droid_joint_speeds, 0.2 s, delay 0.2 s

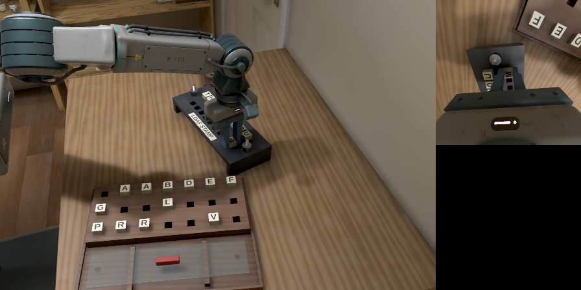R joints -135 -71 -124 63 -56 72 84, 681 -231 60, 0 0 -100, -98 -22 0, 19. Torso joints 558. Camera 448 -896 697, 21 70 -68, 95 -31 -2

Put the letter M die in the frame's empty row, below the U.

[0.00, 0.00, 0.00, 0.00, 0.00, 0.00, 0.00, 0.73, 0.000]
